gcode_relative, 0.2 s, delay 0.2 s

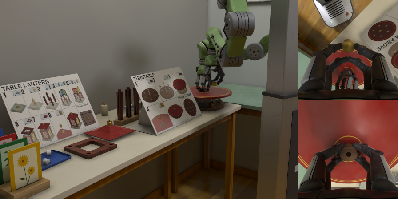R 497 -10 110, 0 0 -100, -36 93 0, 17, tips 20 -15 145, 18 18 145, -18 19 145, -18 -18 145. L 328 70 186, 0 0 -100, 40 92 0, 25, tips 19 20 146, 18 -21 146, -18 -5 141, -18 6 141. Base. Camera -1042 1330 514, 83 -51 -22, -53 -85 -2

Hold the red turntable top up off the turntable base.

T1 G91 G1 X3.5 Y-33.0 Z10.2 A0.0 B0.0 C0.0 S1.7
T2 G91 G1 X1.0 Y-0.3 Z-17.7 A0.0 B0.0 C0.0 S10.0
